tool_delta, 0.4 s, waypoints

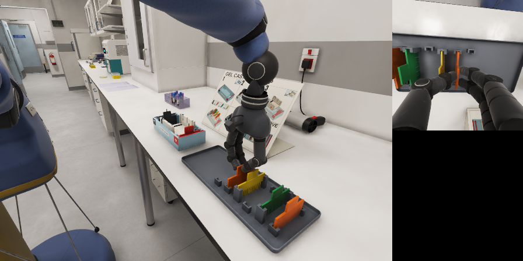R 132 316 449, -3 100 5, -53 -6 84, 0, tips 0 -12 176, 15 11 178, -15 10 178. Base. Camera 397, 0 42 91, 100 1 0

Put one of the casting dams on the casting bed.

R499506457500500500501t500519491i500486494m500487494 B500500500
